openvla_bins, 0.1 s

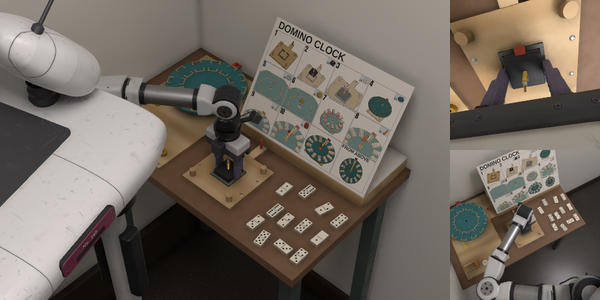R 9 45 1937, 2 71 71, 72 48 -50, 54. Base. Camera 1422, -2 -71 -70

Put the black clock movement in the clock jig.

128 129 129 128 128 128 103 128 128 128
